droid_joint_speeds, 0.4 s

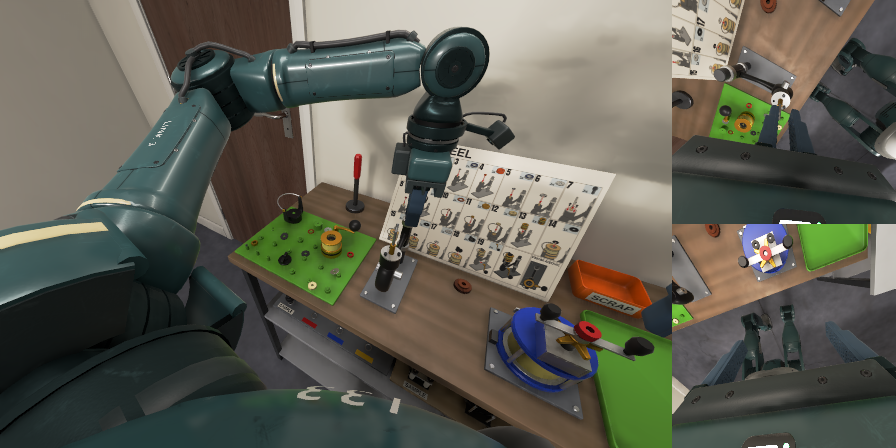R joints 131 45 -94 119 -53 98 -105, 317 -154 316, 0 0 -100, 0 -100 0, 110. L joints 111 38 -92 106 109 -96 0, 419 133 245, 1 0 -100, -93 -37 -1, 15. Torso joints 333. Base. Head 37 40. Camera 97 51 482, 61 46 -64, 60 -80 0

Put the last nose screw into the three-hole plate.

[0.00, 0.00, 0.00, 0.00, 0.00, 0.00, 0.00, 0.00, 0.06, 0.55, 0.11, 0.22, 0.05, -0.22, -0.26, 0.83, 0.000, 0.000, 0.000, 0.000, 0.00, 0.00]
